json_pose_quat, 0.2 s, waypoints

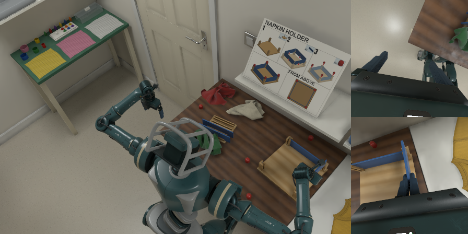R 456 -464 869, 61 -15 -78, -25 -97 0, 5. L 310 420 959, 0 1 -100, 0 -100 -1, 110. Base. Camera -430 -529 2369, 43 45 -78, 59 -80 -14
{"right": {"position": [0.456, -0.464, 0.869], "rotation": [0.041, 0.936, -0.119, 0.329], "gripper": 0.005}, "left": {"position": [0.310, 0.420, 0.959], "rotation": [0.003, -1.000, 0.000, 0.001], "gripper": 0.110}, "base": [0.000, 0.000, 0.000]}

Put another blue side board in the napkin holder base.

{"right": {"position": [0.456, -0.464, 0.866], "gripper": 0.000}}
